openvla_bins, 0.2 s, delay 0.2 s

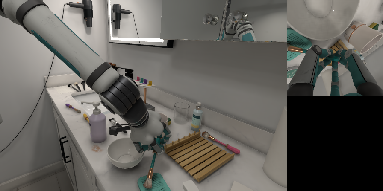R 46 151 519, 39 61 69, 74 -65 16, 22, tips 0 -22 145, 14 -5 146, 11 16 144, -9 12 146, -20 -4 145. Base. Camera 415, 2 -94 -34

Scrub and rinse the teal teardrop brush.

140 129 124 128 128 128 12 128 127 129 129 128 130 129 129 129 128 130 129 127 129 129 128 128 128
